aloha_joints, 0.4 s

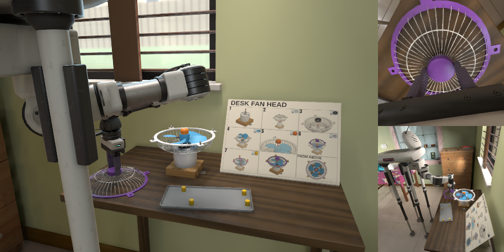R joints 54 98 -106 135 -95 73 116, 567 65 814, 0 0 -100, 58 81 0, 52. Torso joints 625. Base. Camera -284 -505 1234, 92 30 -26, 30 -95 -2
[0.942, 1.711, -1.848, 2.357, -1.665, 1.273, 2.033, 0.47, 0.625, 0.000, 0.000, 0.000]

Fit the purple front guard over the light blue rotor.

[0.948, 1.753, -1.763, 2.384, -1.580, 1.305, 2.042, 0.39, 0.625, 0.000, 0.000, 0.000]
